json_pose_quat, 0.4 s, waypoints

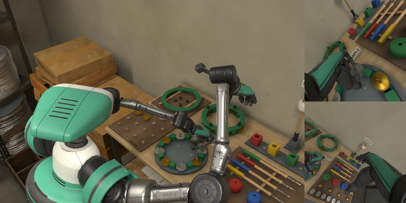R 536 -307 417, 0 0 -100, 100 0 0, 96, tips 15 -12 123, 21 106 124, 4 106 125, -13 107 122, -28 104 102. L 607 -121 48, 1 1 -100, -94 35 0, 24, tips 16 -20 106, 16 -73 107, 6 -44 68, -10 -41 60, -22 -40 55. Base. Camera -223 -769 1107, 52 61 -60, 73 -68 -6
{"right": {"position": [0.536, -0.307, 0.417], "rotation": [0.000, 0.707, 0.707, 0.001], "gripper": 0.096, "thumb": [0.015, -0.012, 0.123], "index": [0.021, 0.106, 0.124], "middle": [0.004, 0.106, 0.125], "ring": [-0.013, 0.107, 0.122], "little": [-0.028, 0.104, 0.102]}, "left": {"position": [0.607, -0.121, 0.048], "rotation": [0.004, -0.569, 0.823, 0.000], "gripper": 0.024, "thumb": [0.016, -0.020, 0.106], "index": [0.016, -0.073, 0.107], "middle": [0.006, -0.044, 0.068], "ring": [-0.010, -0.041, 0.060], "little": [-0.022, -0.040, 0.055]}, "base": [0.000, 0.000, 0.000]}

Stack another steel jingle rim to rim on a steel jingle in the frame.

{"right": {"position": [0.535, -0.307, 0.417]}, "left": {"position": [0.609, -0.119, 0.039], "gripper": 0.022, "index": [0.016, -0.071, 0.107], "little": [-0.021, -0.040, 0.055]}}
